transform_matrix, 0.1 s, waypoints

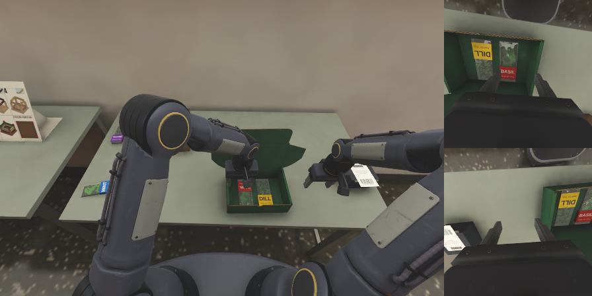R 412 -358 942, 9 0 -100, -2 100 0, 72. L 430 -69 922, 0 0 -100, -1 100 0, 73. Base. Head 0 50. Camera 50 -2 1587, 64 0 -77, 0 -100 0
right matrix: -0.996 -0.017 0.085 0.412 -0.016 1.000 0.004 -0.358 -0.085 0.003 -0.996 0.942; gripper: 0.072
left matrix: -1.000 -0.015 -0.002 0.430 -0.015 1.000 -0.005 -0.069 0.002 -0.005 -1.000 0.922; gripper: 0.073
base: 0.000 0.000 0.000
head: 0.001 0.872

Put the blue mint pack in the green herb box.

right matrix: -0.996 -0.018 0.092 0.412 -0.017 1.000 0.003 -0.357 -0.092 0.001 -0.996 0.941
left matrix: -1.000 -0.016 -0.005 0.412 -0.016 1.000 -0.003 0.005 0.005 -0.003 -1.000 0.939
base: 0.000 0.000 -0.001
head: -0.002 0.877
